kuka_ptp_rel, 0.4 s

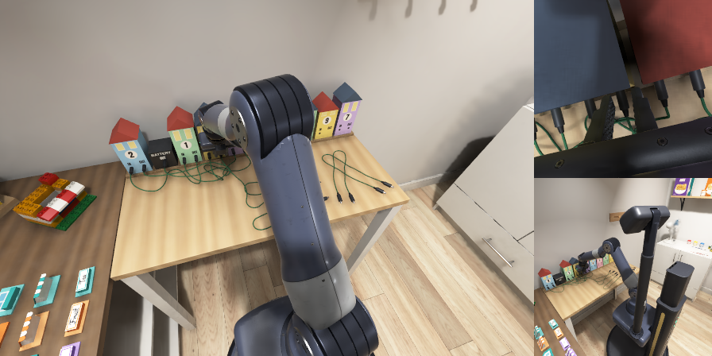R joints -12 43 72 -8 42 18, 659 112 49, 42 0 -91, -1 -100 0, 24. Torso joints 326. Base. Head -16 48. Camera 17 131 600, 64 -19 -74, -28 -96 0

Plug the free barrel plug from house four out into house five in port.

PTP_REL {A1 0.25, A2 -2.73, A3 2.26, A4 -1.11, A5 0.80, A6 2.60}
GRIP(28.7)
